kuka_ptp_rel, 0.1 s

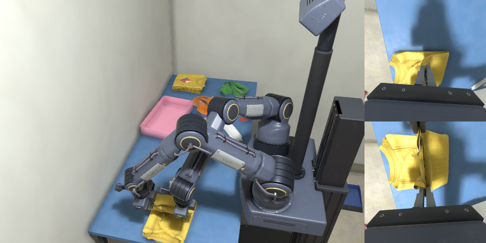R joints -53 84 4 57 -30 72 73, 382 214 107, 6 -30 -95, -4 -95 30, 5. L joints -2 54 -18 83 13 50 -21, 523 207 107, -9 -28 -95, -4 -96 29, 4. Torso joints 572. Base. Camera 179 990 1159, 20 -77 -60, -97 -22 -3

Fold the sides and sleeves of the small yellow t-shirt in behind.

R: PTP_REL {A1 -0.29, A2 2.26, A3 0.04, A4 -3.02, A5 0.13, A6 0.70, A7 -0.28}
R: GRIP(7.0)
L: PTP_REL {A1 1.33, A2 0.83, A3 0.17, A4 -0.58, A5 -0.02, A6 -0.36, A7 -1.05}
L: GRIP(0.3)
